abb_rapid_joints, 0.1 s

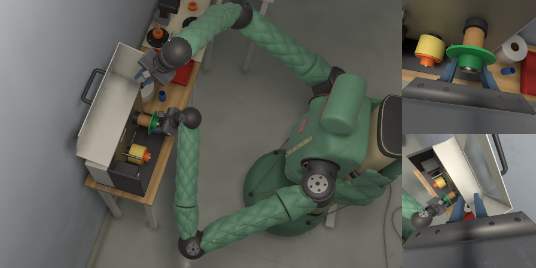R joints 119 8 -69 71 -98 102 -10, 805 138 547, 54 11 -83, 81 -32 48, 23. L joints 73 38 -54 121 -131 102 61, 772 120 153, 67 -4 -74, -6 -100 0, 51. Torso joints 471. Base. Camera 538 778 1768, 3 -38 -93, -97 -22 6
T_ROB_R: MoveAbsJ [119.1,8.4,-68.8,71.5,-97.9,102.0,-9.6], vmax, fine, tool0;
T_ROB_R: g_MoveTo 22.9;
T_ROB_L: MoveAbsJ [73.3,37.9,-54.3,120.9,-130.8,101.7,60.9], vmax, fine, tool0;
T_ROB_L: g_MoveTo 50.8;
Set_torso [470.7];
Set_base [0.0,0.0,0.0];

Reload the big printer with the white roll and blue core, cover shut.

T_ROB_R: MoveAbsJ [119.3,11.7,-72.0,80.9,-96.4,100.9,5.3], vmax, fine, tool0;
T_ROB_R: g_MoveTo 62.9;
T_ROB_L: MoveAbsJ [73.2,38.2,-54.2,122.0,-130.6,102.1,61.4], vmax, fine, tool0;
T_ROB_L: g_MoveTo 40.8;
Set_base [0.0,-0.1,0.0];
